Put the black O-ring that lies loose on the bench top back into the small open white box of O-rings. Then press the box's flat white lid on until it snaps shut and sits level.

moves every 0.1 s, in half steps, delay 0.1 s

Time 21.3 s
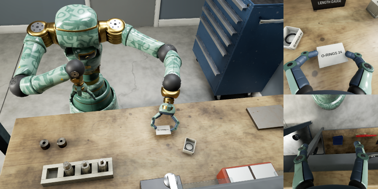C548 R446680400500600501599500514083t500450596i500549597e388662401 L527666355485561422402500519046t500531588i500474586e536655450

L500496500500490500500
L503492498500478500500
L507488496500470500500
L510486494500466500500
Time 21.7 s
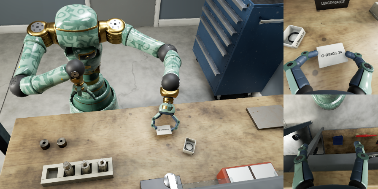C548 R446680400500600501599500514083t500450596i500549597e388662401 L528665354493561421400500508046t500531588i500474586e536654450

L513486495500464500500
L512486493500464500500
L512488493501464502500
L512488493501464502500
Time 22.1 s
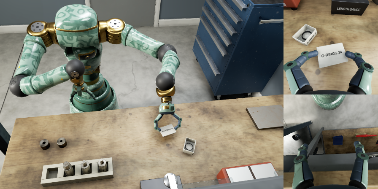C548 R446680400500600501599500514083t500450596i500549597e388662401 L531663353514561422402499482046t500531588i500474586e534653446

L514490492500464500500
L517494493500464500500
L517498493500464500500
L514500492500466500500
